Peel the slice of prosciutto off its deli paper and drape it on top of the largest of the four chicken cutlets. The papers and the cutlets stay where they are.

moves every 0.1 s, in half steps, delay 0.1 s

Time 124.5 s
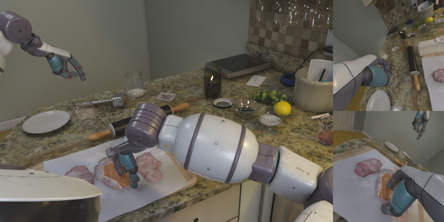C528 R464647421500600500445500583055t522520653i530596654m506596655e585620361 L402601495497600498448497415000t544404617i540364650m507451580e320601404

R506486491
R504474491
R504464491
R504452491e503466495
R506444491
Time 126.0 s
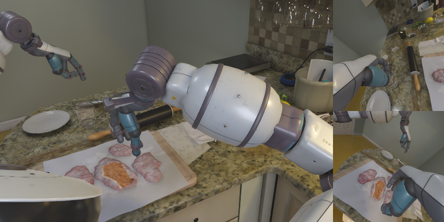C528 R471609410500600500445500583055t522520653i530596654m506596655e588599355 L402601495497600498448497415000t544404617i540364650m507451580e320601404

hold
hold
hold
hold
hold
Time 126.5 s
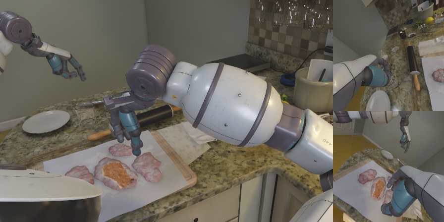C528 R471609410500600500445500583055t522520653i530596654m506596655e588599355 L402601495497600498448497415000t544404617i540364650m507451580e320601404

hold
hold
hold
hold
hold
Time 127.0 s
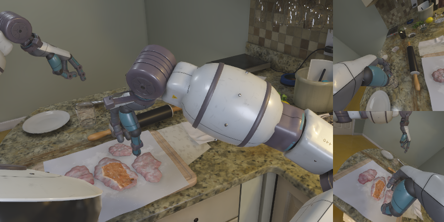C528 R471609410500600500445500583055t522520653i530596654m506596655e588599355 L402601495497600498448497415000t544404617i540364650m507451580e320601404

done
